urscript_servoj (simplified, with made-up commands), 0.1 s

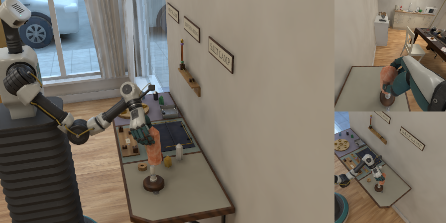R joints 36 10 89 -37 -106 101, 530 -432 255, 46 -19 -86, -38 -92 0, 46, tips 15 17 124, 22 78 126, 4 78 126, -13 70 121, -27 71 109. Torso joints 445. Base. Camera 330 -1784 1049, 17 88 -44, 98 -21 -4
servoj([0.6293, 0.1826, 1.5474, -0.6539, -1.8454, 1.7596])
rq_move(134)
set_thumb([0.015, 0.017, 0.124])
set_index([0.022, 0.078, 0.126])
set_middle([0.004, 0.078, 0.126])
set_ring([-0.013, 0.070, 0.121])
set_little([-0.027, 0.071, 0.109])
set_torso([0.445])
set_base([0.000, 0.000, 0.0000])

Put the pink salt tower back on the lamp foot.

servoj([0.5912, 0.1494, 1.5820, -0.6849, -1.8499, 1.7646])
rq_move(173)
set_thumb([0.021, 0.059, 0.110])
set_index([0.021, 0.051, 0.118])
set_middle([0.005, 0.063, 0.122])
set_little([-0.027, 0.072, 0.109])
set_base([0.000, 0.000, -0.0001])
